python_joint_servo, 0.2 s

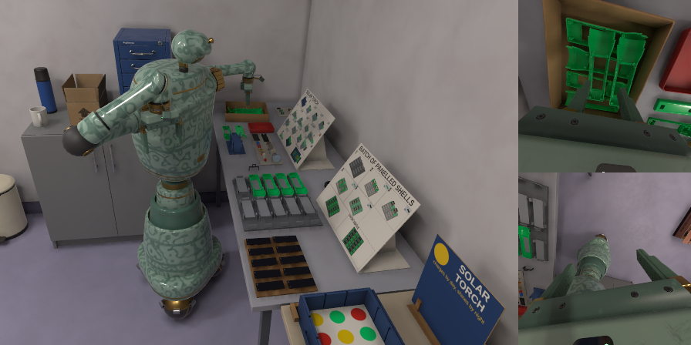R joints 119 93 -64 140 -127 163 -172, 237 -363 317, 1 1 -100, -43 -90 -1, 110. L joints 115 139 -97 94 113 -114 20, 46 703 103, -2 6 -100, 47 -88 -6, 49. Torso joints 297. Base. Camera 965 -1279 895, -33 80 -51, 91 41 6
right.servo_j([2.069, 1.627, -1.111, 2.437, -2.209, 2.851, -3.009])
right.gripper.move(0.110)
left.servo_j([2.003, 2.433, -1.685, 1.641, 1.967, -1.984, 0.354])
left.gripper.move(0.049)
torso.move(0.297)
base.move(0.000, 0.000, 0.000)

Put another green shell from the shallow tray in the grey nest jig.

right.servo_j([2.069, 1.626, -1.107, 2.436, -2.215, 2.859, -3.015])
left.servo_j([2.039, 2.437, -1.719, 1.574, 1.906, -1.942, 0.366])
